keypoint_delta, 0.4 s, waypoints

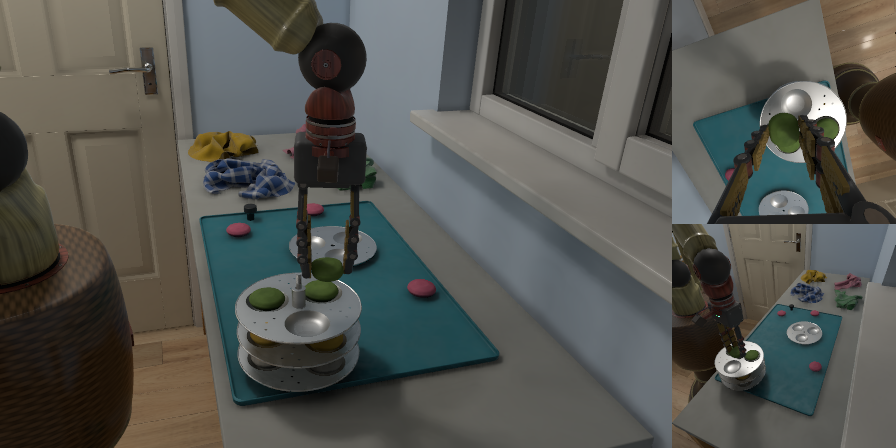R -2 405 732, 0 100 1, -100 0 -2, 45. Base. Camera 617, 1 43 90, 100 -3 0

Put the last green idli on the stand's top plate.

R474540477494501502503500495 B500500500
